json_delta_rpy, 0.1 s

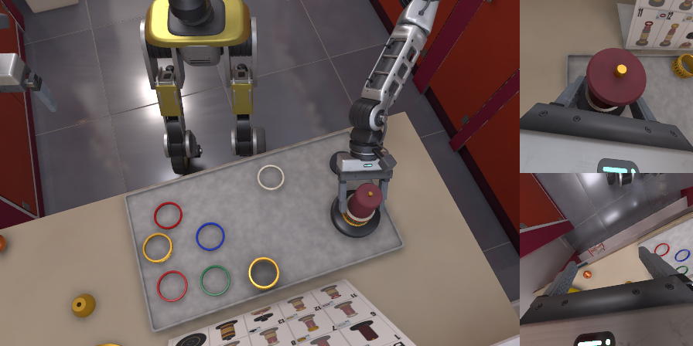R 361 -299 1091, 0 0 -100, 0 100 0, 110. L 520 386 894, 71 1 -71, 2 -100 0, 76. Base. Camera 794 137 1738, -39 2 -92, 4 100 1

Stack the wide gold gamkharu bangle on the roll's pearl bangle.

{"left": {"position": {"x": -2.4, "y": 0.6, "z": 1.5}, "grip": 0.75}}
